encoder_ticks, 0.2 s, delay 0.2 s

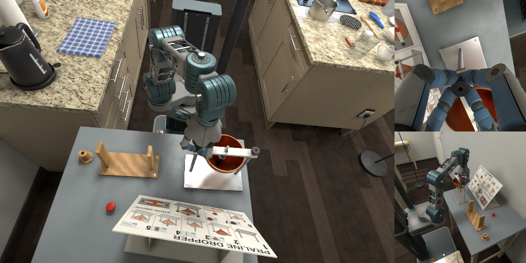R joints 56 -82 9 72 0 99 -88, 472 19 247, 0 0 -100, -41 91 0, 20, tips 0 -18 157, 18 0 157, 0 21 157, -21 0 157. Torso joints 544. Base. Camera 778 -68 846, -51 12 -85, 0 99 14
2681,1118,2152,2869,2046,3172,1046,20,0,-18,157,18,0,157,0,21,157,-21,0,157,544,0,0,2048

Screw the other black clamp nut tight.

2643,1158,2129,2896,2051,3169,1649,5,0,-1,149,-4,0,144,0,-4,144,3,0,144,544,0,0,2048
